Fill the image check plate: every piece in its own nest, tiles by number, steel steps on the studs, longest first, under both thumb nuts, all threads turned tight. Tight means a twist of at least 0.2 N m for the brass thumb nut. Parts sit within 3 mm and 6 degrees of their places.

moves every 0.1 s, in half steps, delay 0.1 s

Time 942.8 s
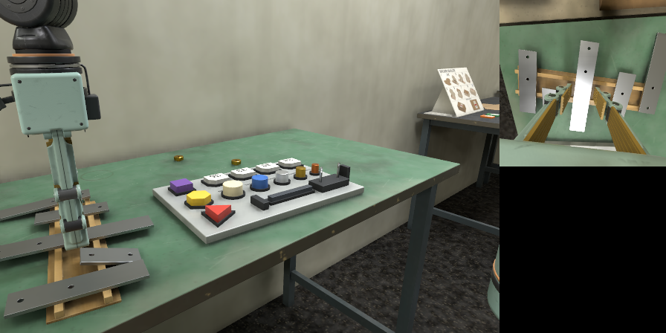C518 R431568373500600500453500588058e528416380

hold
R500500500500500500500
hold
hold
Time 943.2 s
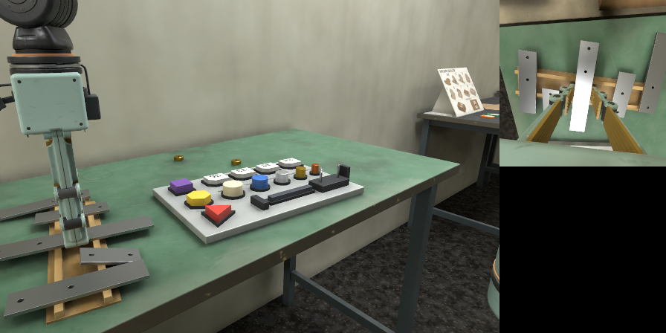C518 R431568373500600500454500589044e528416380

hold
R500498500
R502490500
R504478501500502500500
R516452507500514500500
R531432514500528500500
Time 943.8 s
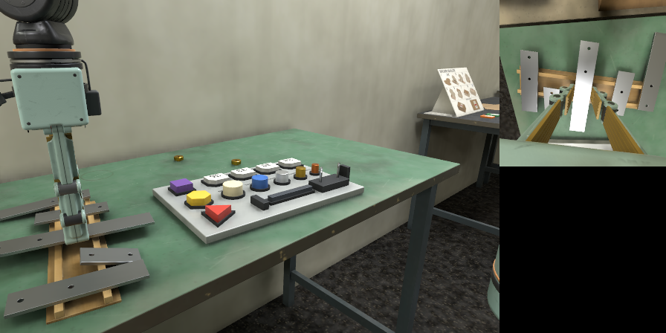C518 R432565373500600500455500589044e529415380

R553422523500544500500
R569430530500558498500
R580452536499568496500
R585474539499572496500
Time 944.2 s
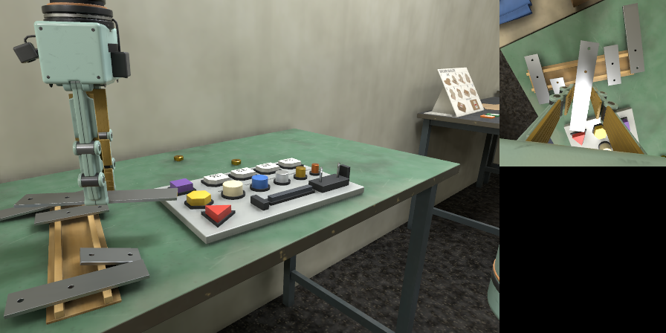C518 R444551379498600500491500600044e540400383

R589488538501574494500
R589492540501576494500
R589496538499576496500
R589498538499576496500
